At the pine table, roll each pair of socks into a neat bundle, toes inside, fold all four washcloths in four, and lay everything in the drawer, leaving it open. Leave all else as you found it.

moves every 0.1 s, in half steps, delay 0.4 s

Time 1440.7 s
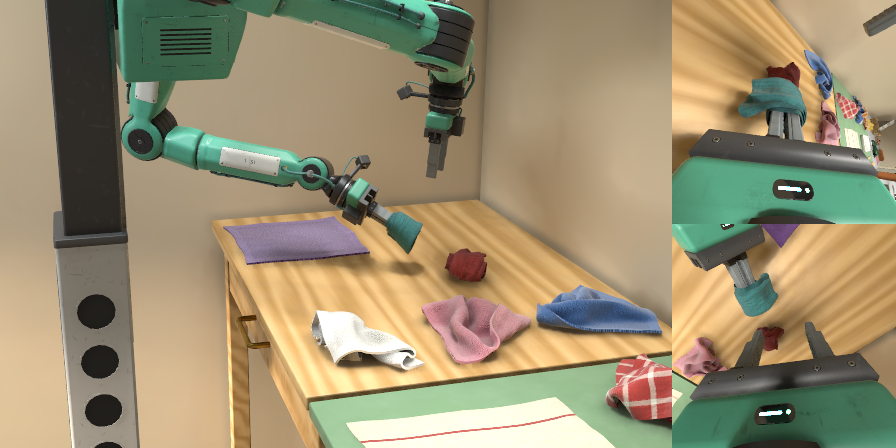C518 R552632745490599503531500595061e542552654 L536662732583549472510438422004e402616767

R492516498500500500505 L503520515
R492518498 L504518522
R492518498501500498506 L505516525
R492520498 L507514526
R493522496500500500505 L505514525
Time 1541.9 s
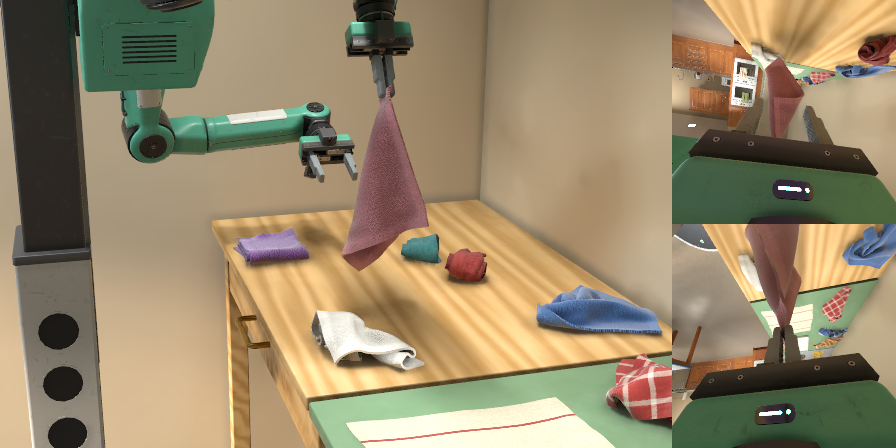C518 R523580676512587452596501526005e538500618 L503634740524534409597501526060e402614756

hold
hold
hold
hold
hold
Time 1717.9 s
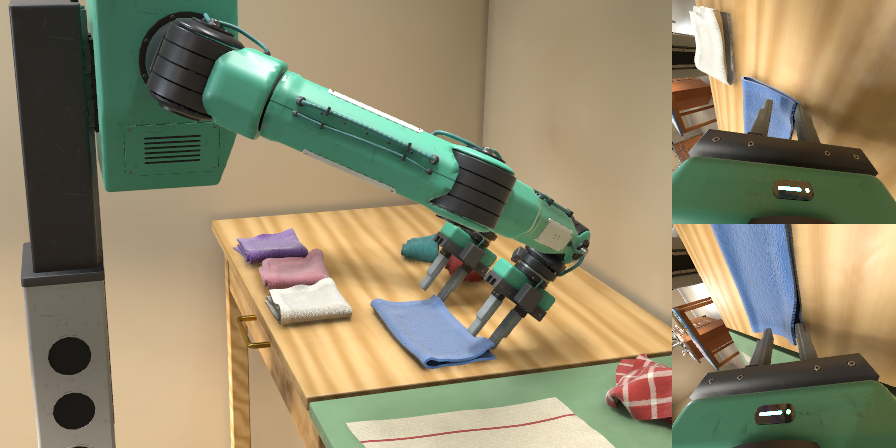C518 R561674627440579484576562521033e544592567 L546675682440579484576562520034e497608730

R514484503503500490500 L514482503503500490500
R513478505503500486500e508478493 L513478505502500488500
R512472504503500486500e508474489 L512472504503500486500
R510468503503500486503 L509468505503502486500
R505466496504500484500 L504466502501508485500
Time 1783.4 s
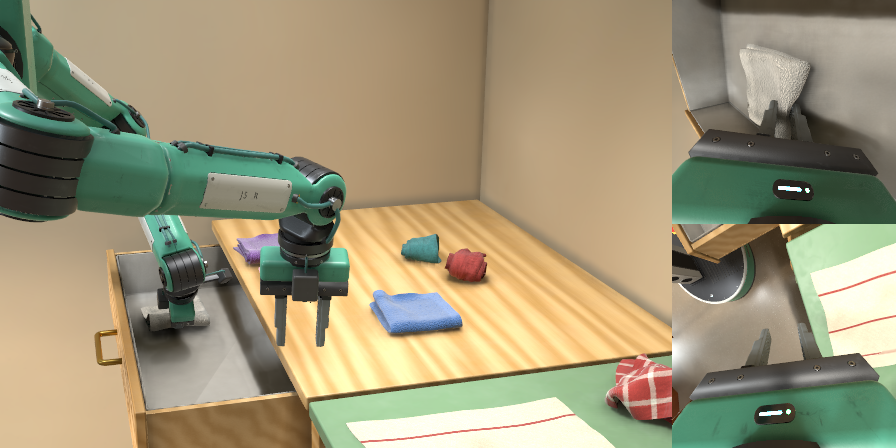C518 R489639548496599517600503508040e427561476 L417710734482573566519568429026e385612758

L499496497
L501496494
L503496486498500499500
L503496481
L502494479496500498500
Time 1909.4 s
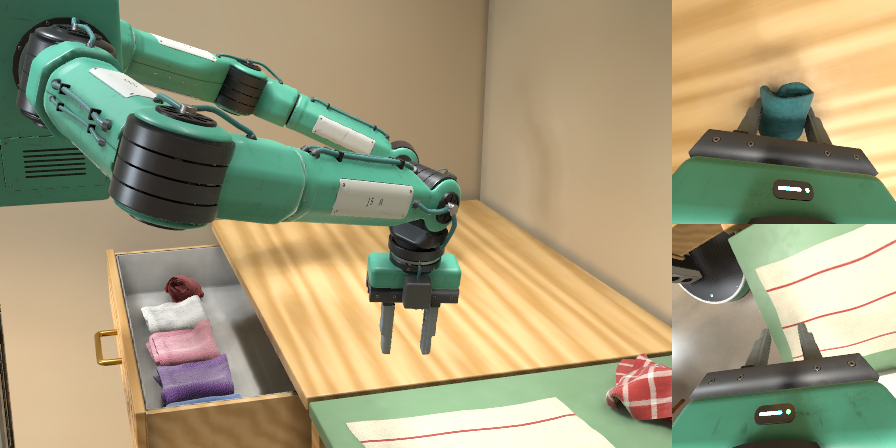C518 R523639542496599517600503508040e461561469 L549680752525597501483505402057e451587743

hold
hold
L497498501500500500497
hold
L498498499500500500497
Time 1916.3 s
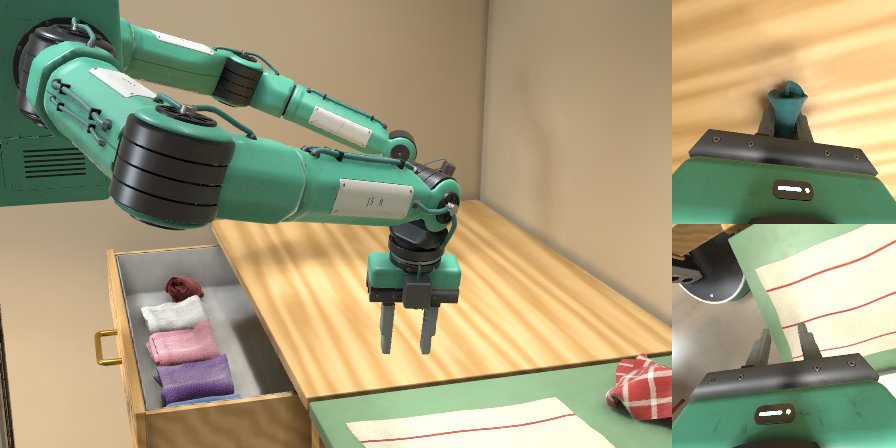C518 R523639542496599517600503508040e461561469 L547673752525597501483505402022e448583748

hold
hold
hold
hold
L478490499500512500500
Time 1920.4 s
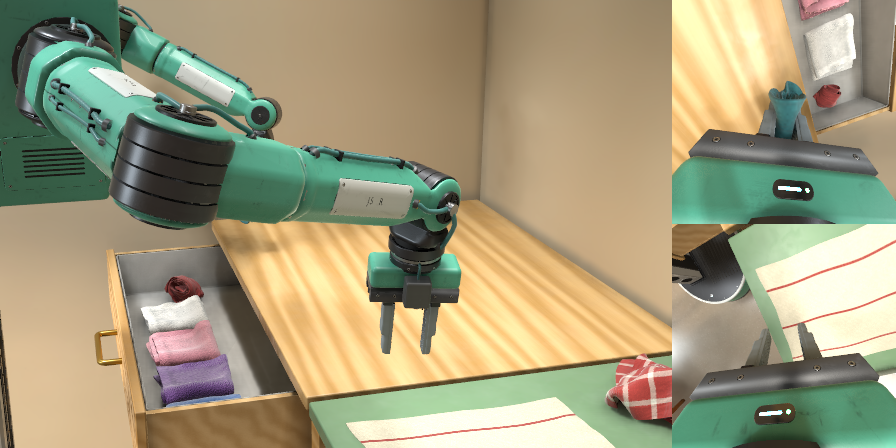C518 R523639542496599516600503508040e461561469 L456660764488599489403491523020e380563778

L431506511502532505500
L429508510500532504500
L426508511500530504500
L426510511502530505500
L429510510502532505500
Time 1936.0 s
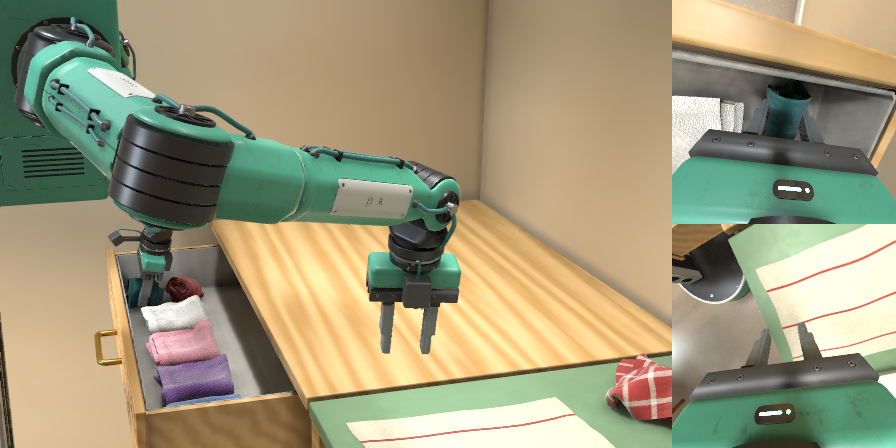C518 R523639542496599516600503508040e461561469 L390713770471595513475479595041e376574776

L500500500501500498508
hold
L497498501
hold
L498498499500500500508
hold
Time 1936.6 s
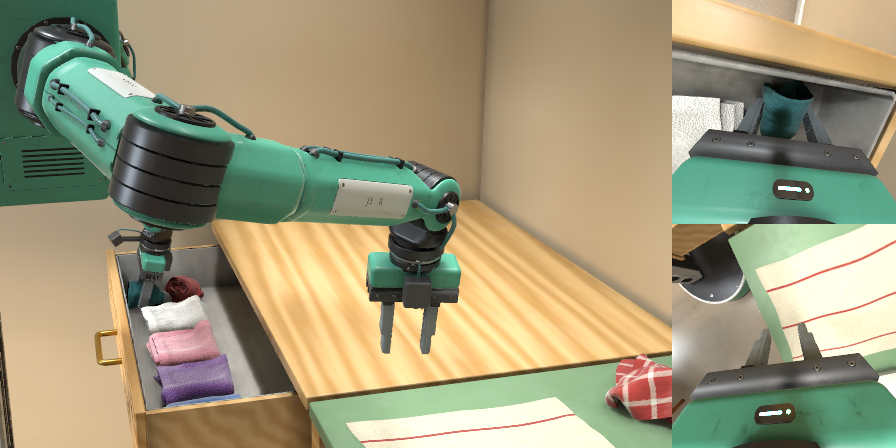C518 R523639542496599516600503508040e461561469 L391713770472595513475479594057e376574776

hold
hold
L498498499500500500509
hold
hold
hold
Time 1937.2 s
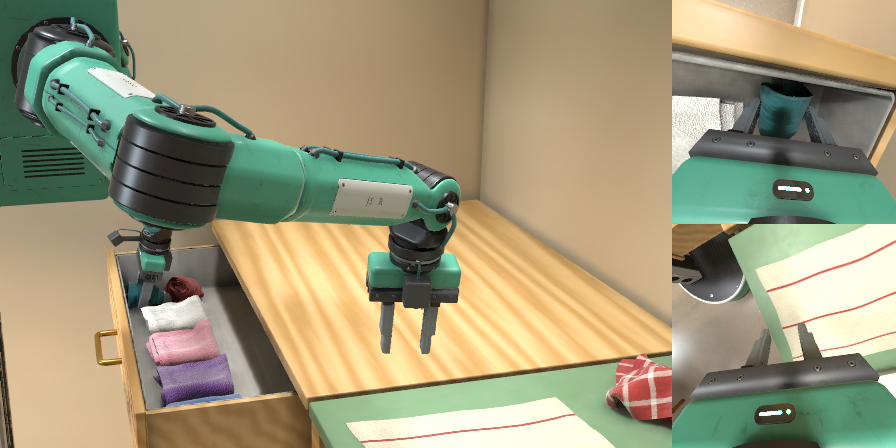C518 R523639542496599516600503508040e461561469 L390712770472595513475479594065e376574776

L500498500500500500508
hold
hold
hold
hold
hold
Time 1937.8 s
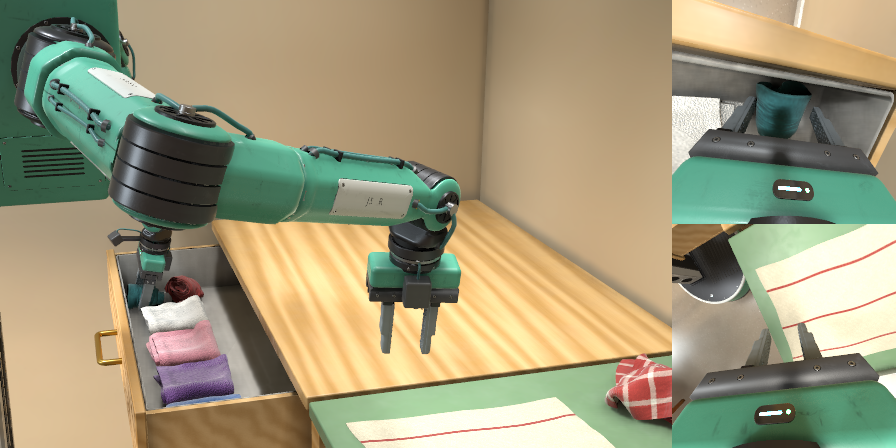C518 R523639542496599516600503508040e461561469 L390712770471595513475479595082e376573776

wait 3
L497498496500498500503
L498498495501498498503
L501496494
L501494494
L503488495
L505480496
L506474497
L507468495
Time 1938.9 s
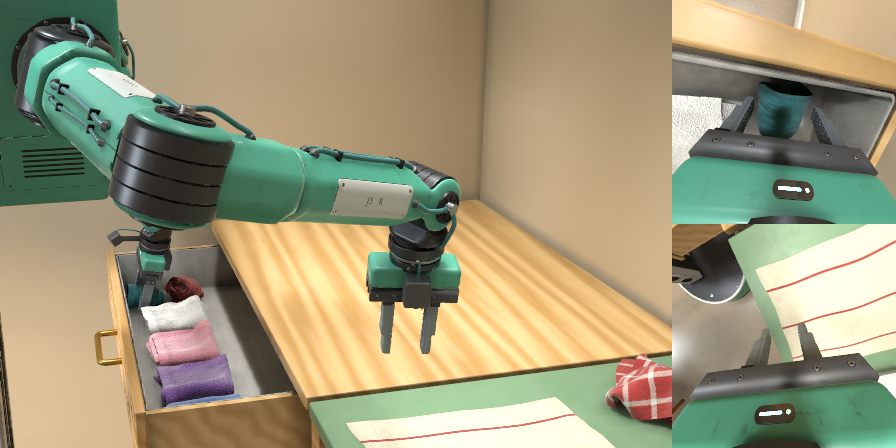C518 R523639542496599516600503508040e461561469 L391712769472595513474479594085e375573776

L509462496
L510458494
L512456495
L512458495
L510458494500498500503
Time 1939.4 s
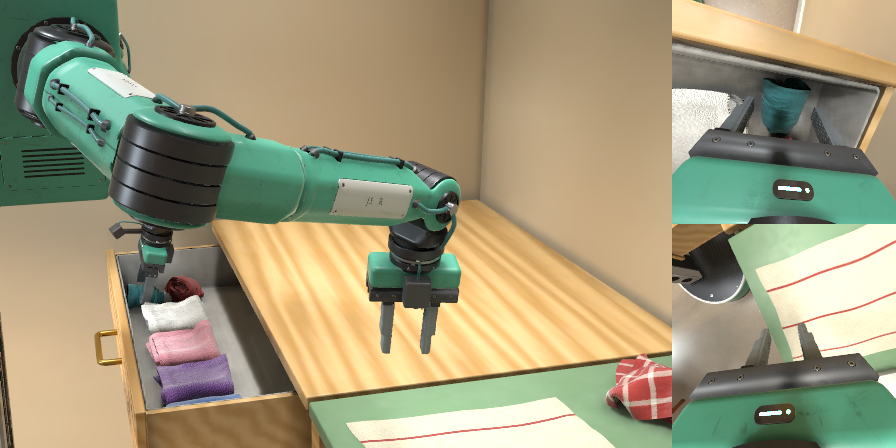C518 R523639542496599516600503508040e461561469 L393705768472595513474479594085e371569777

L514458491501492498500
L513458489500486496504
L514456487500484496500
L516454486500484496504
L516452483500484496500
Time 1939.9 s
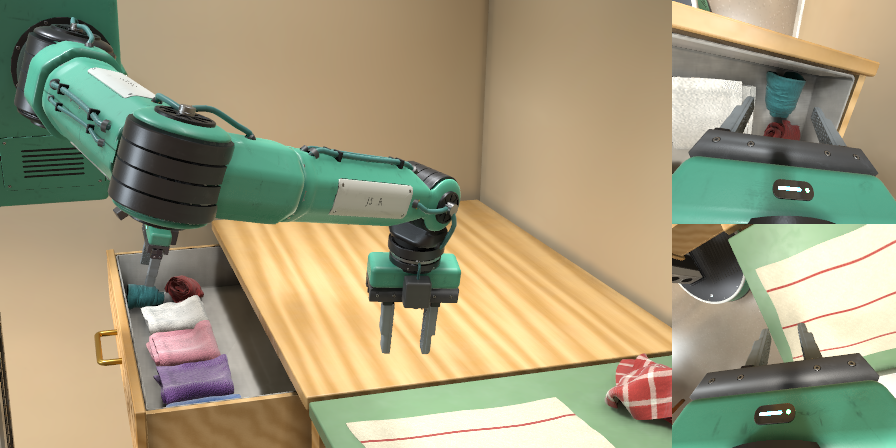C518 R523639542496599516600503508040e461561469 L396694767472595513472479594088e364563777

L517452482498484495504
L517450480498484495500
L517450480500486496500
L511470488499492497500
L503490495
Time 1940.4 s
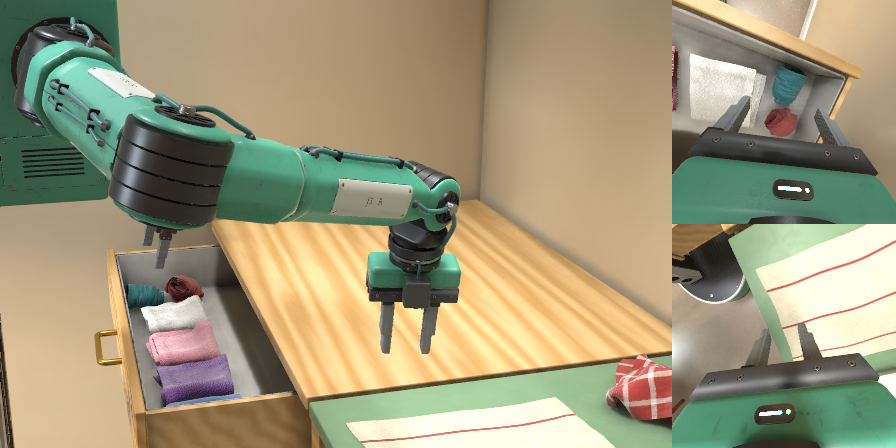C518 R523639542496599516600503508040e461561469 L400682763475596509458481589100e357557775

hold
hold
hold
hold
hold
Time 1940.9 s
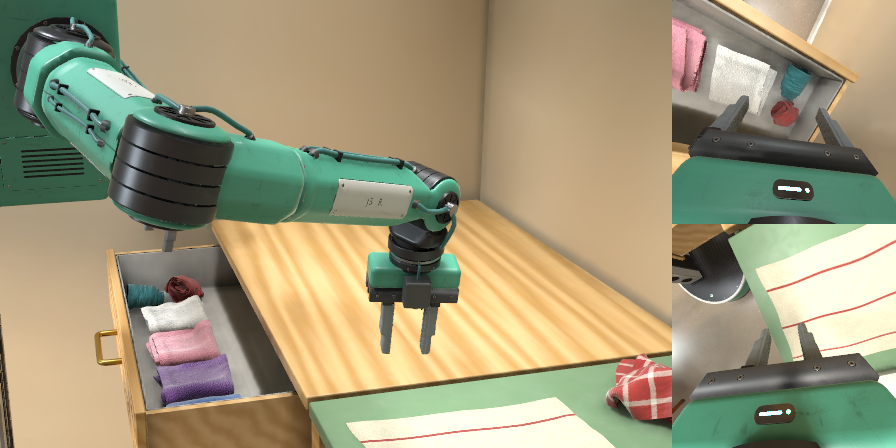C518 R523639542496599516600503508040e461561469 L404674760477597506450483585100e353555774

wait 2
R498496499 L497496501
R498486499e502488501 L498486499e498492499
R498472499e502472501 L498472499e500478500
R498460499e502462501 L498460499e500464500
R498450499e500460500 L498450499e496458498
R498450499e500460500 L498450499e496458498
R498456499e502460501 L497456501e500460500
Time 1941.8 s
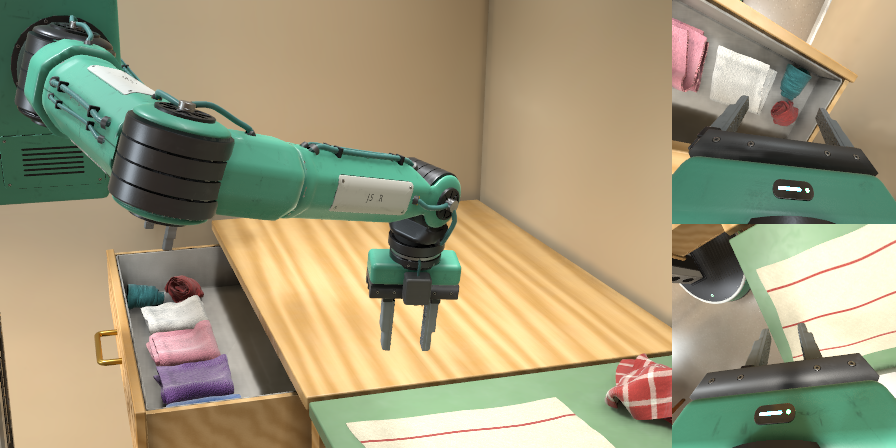C518 R523636542496599517600503508040e461558469 L404671760477597506450483585100e353552774

R498460499e502460501 L498460499e502462501
R498458499e502460501 L498460499e502462501
R498458499e502460501 L498458499e502462501
R498458499e502460501 L498458499e502460501
R498460499e504460502 L498460499e504462502
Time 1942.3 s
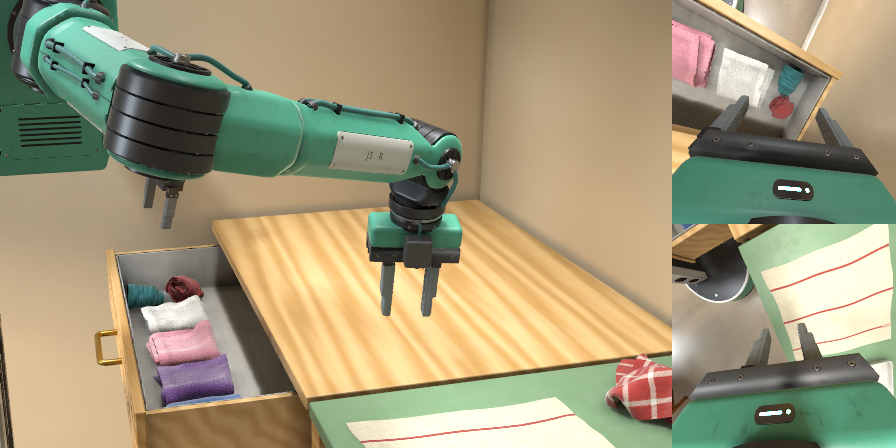C518 R523625542496599516600503508040e461549469 L403660760477597506450483585100e352543774

R498462499e504462502 L498462499e504462502
R498460499e502464501 L498462499e504464502
R498462499e502464501 L498462499e504464502
R498462499e502462501 L498460499e502464501
R498466499e504464502 L498466499e506466501
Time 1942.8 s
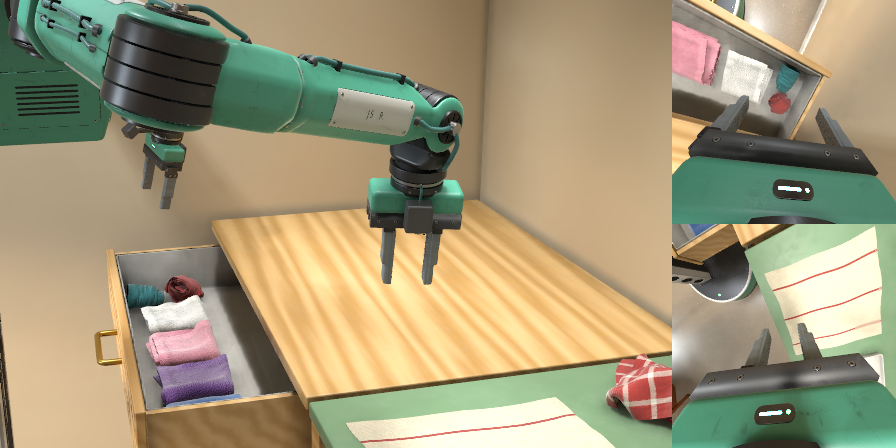C518 R523614542496599516600503508040e461538469 L403649760477597506450483585100e352532774

R497476501e505468503 L498476499e512470504
R497490501
hold
hold
hold
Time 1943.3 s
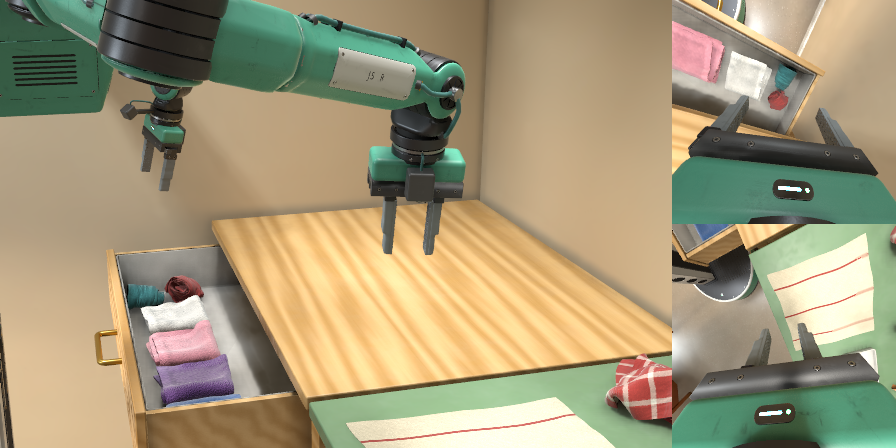C518 R523604542496599516600503508040e461526469 L404639760477597506450483585100e353521774

R496496498
hold
hold
hold
hold
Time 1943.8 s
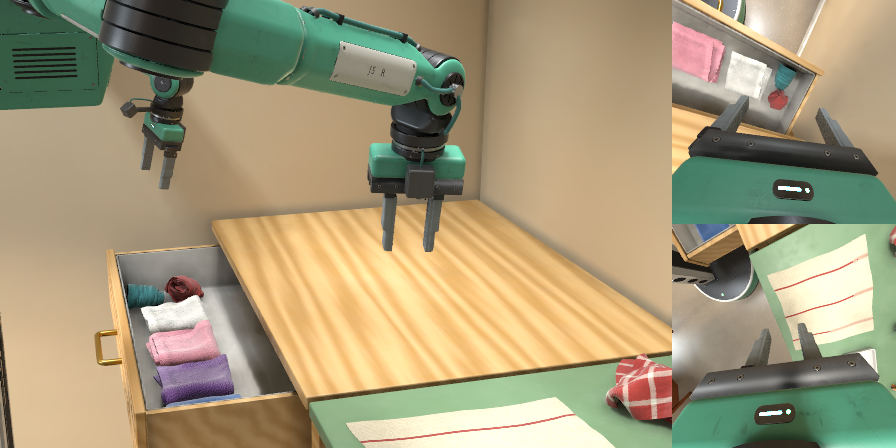C518 R523604542496599516600503508040e461526469 L404639760477597506450483585100e353520774

hold
hold
hold
hold
hold
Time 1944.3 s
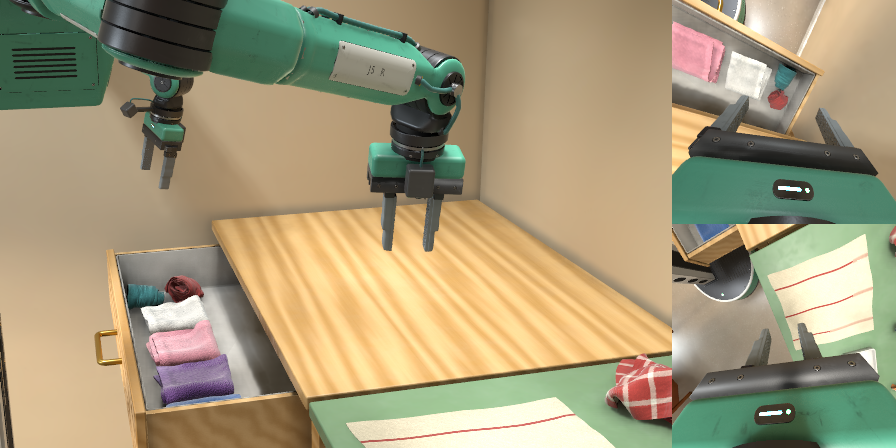C518 R523604542496599516600503508040e461526469 L404639760477597506450483585100e353520774

hold
hold
hold
hold
hold
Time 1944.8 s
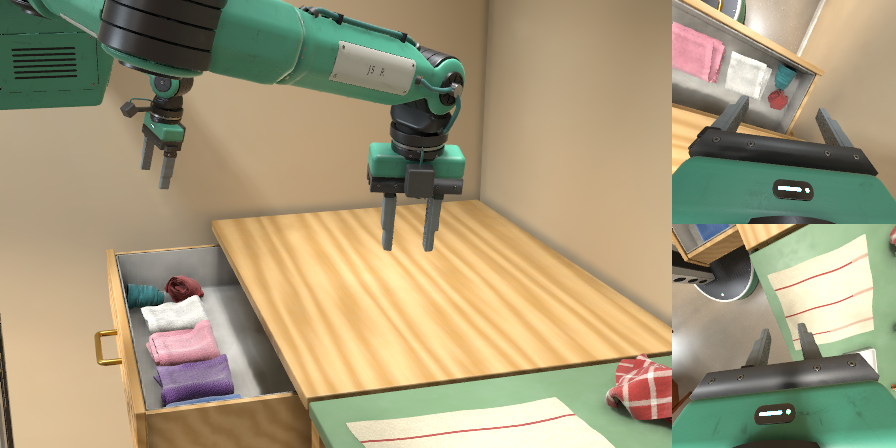C518 R523604542496599516600503508040e461526469 L404639760477597506450483585100e353520774

done
